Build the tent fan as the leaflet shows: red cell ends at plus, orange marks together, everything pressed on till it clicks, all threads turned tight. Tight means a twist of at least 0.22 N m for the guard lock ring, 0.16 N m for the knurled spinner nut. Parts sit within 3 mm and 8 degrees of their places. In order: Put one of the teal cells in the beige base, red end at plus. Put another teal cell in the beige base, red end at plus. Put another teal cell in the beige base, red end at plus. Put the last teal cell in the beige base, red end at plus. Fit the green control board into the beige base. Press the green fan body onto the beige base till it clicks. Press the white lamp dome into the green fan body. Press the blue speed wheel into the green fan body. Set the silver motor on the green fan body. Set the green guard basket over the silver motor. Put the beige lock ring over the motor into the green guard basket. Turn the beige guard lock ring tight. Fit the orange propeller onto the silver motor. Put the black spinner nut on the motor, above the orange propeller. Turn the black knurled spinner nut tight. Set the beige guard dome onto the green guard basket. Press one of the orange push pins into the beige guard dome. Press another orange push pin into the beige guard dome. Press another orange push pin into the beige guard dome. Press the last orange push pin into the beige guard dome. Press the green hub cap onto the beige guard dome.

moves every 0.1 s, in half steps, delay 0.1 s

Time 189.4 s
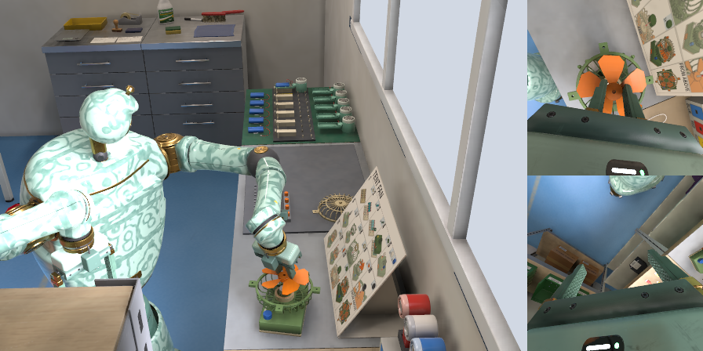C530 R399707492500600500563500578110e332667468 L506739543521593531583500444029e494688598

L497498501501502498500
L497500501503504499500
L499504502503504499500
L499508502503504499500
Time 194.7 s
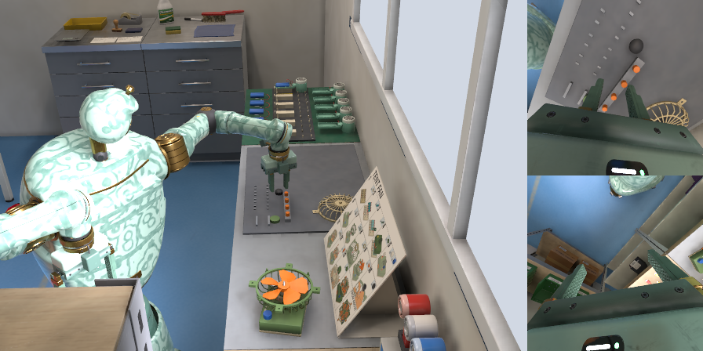C530 R398707492500600500563500578110e332667468 L505755674498600503592500538041e443706708

L502532568497484497500
L501530538499492497500
L502520515501496498500
L501510504
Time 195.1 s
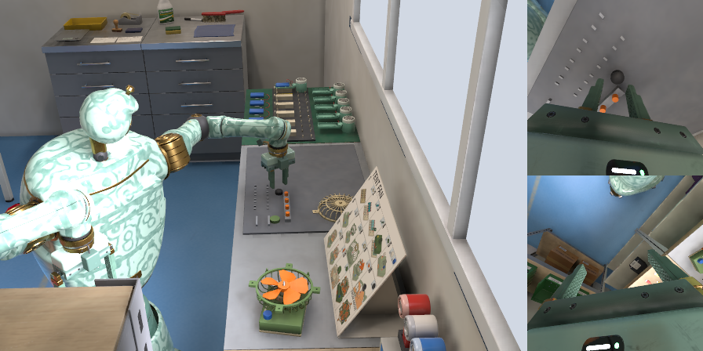C530 R399707492500600500563500578110e332667468 L505762689500600500587500549041e435712708

hold
hold
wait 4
L501498498
hold
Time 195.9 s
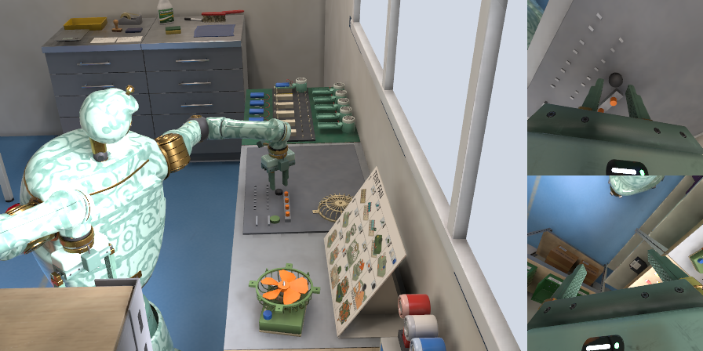C530 R399707492500600500563500578110e332667468 L505763689500600500587500550041e435713708

hold
hold
L499506504
L498512506
L499522504
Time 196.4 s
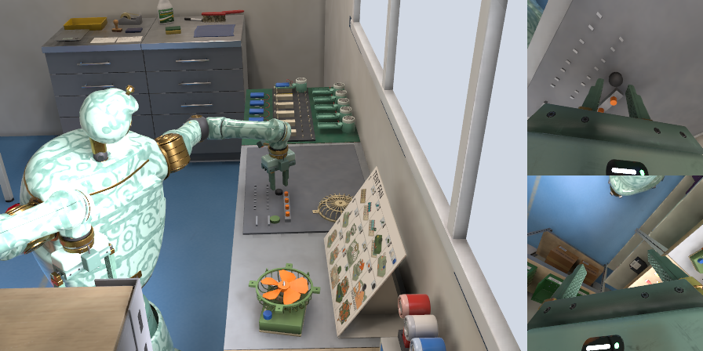C530 R399707492500600500563500578110e332667468 L505764689500600500587500550041e435713708

L497528501e497522495
L499524502
L500516500
L497508501
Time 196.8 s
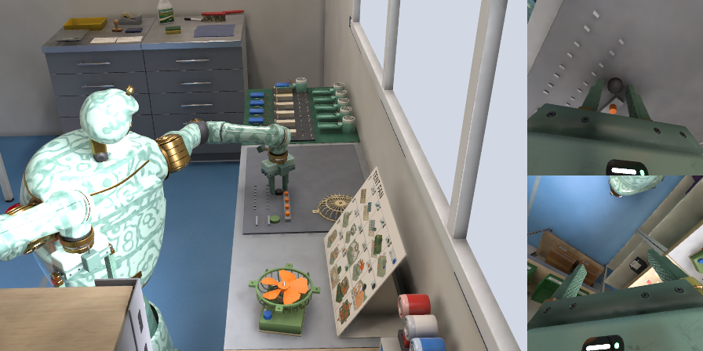C530 R399707492500600500563500578110e332667468 L505769690500600500587500550041e435716707

hold
hold
hold
L500500500500500500460
hold
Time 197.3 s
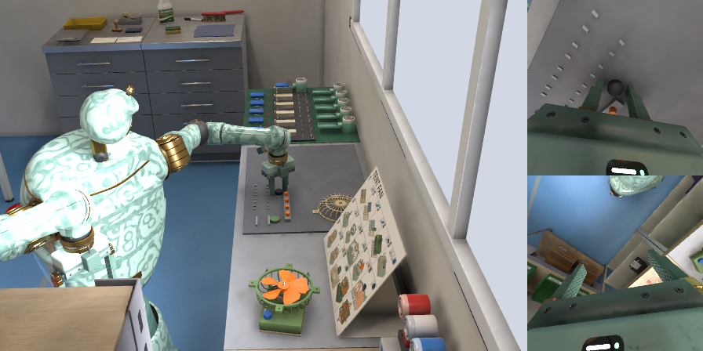C530 R399707492500600500563500578110e332667468 L505770690500600500587500550041e435717707

L500498500
hold
L500492500
L500478500
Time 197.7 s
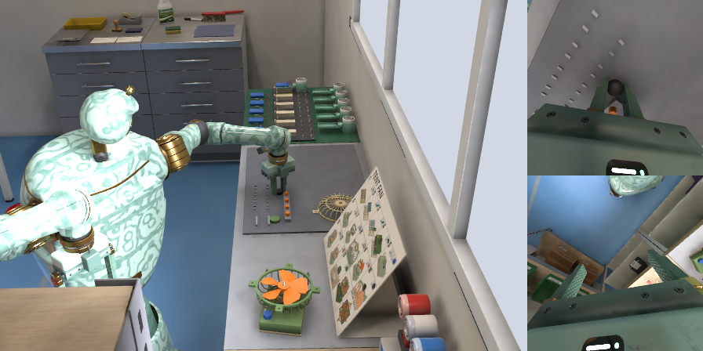C530 R399707492500600500563500578110e332667468 L505770690500600500587500550026e435717707

L500460487
L498442466e513468506
L498436439499498502500e524466505
L497446415
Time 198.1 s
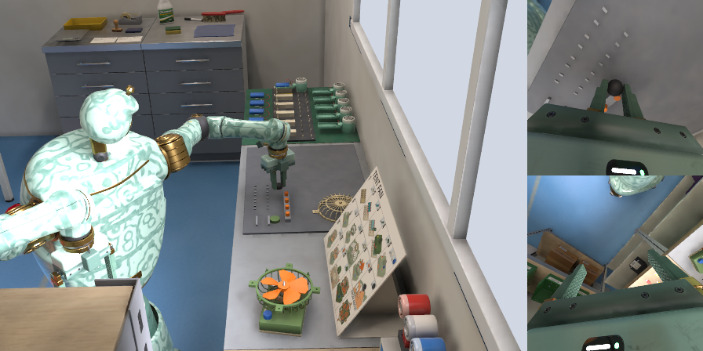C530 R399707492500600500563500578110e332667468 L505760685500600500587499550026e436712708

L497460401
L495470394498498499500e552474489
L496474392
L496478390
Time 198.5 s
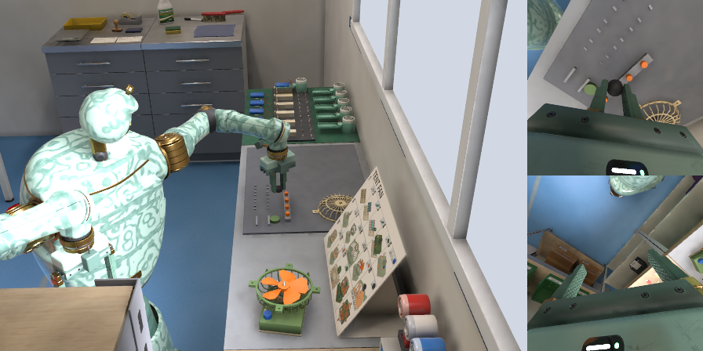C530 R399707492500600500563500578110e332667468 L504752664500600500586500551026e445704707

L496480390
L496482390498498499500
L498482391
L498484391498498499500
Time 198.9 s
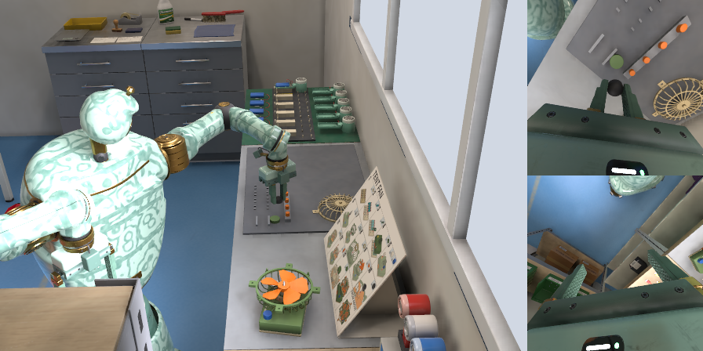C530 R399707492500600500563500578110e332667468 L504748640500600500585500552026e461699701

L498486391
L498486391
L500484391498498499500e578482417
L500486391e570476411
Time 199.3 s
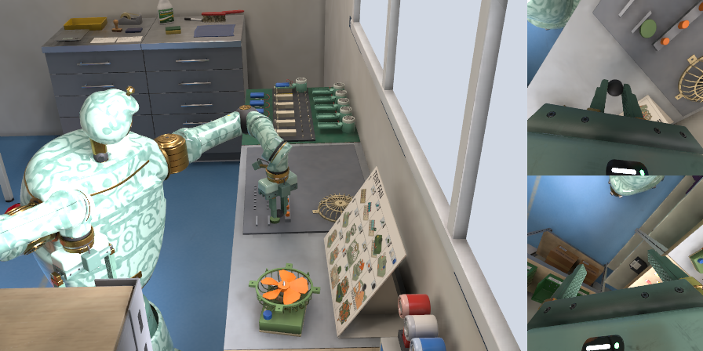C530 R399707492500600500563500578110e332667468 L503745616500600500585500553026e480696687

L500486391498498499500
L501488389
L503488390498498499500
L503488390
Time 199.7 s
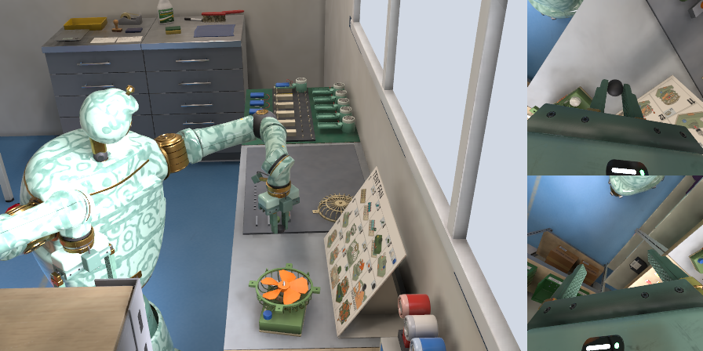C530 R399707492500600500563500578110e332667468 L504742592499600500584500554026e494691666

L503488390
L503488390
L502490392499498497500
L502492392
